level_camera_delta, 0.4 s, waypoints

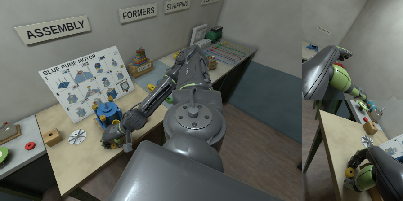R -174 585 283, -8 100 0, -100 -8 1, 35, tips 15 22 125, 24 71 125, 6 72 125, -10 40 66, -21 39 60. L -516 13 -209, -75 16 64, 66 29 69, 96, tips 15 12 123, 21 -106 124, 4 -106 125, -13 -107 122, -28 -104 102. Base. Head -65 45. Camera 1424, 0 71 70, 100 0 0

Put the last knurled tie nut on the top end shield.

R500502500500500500491t500506500i500496500m500496500r500500500l500500500 L501499500500500500500 B500500500
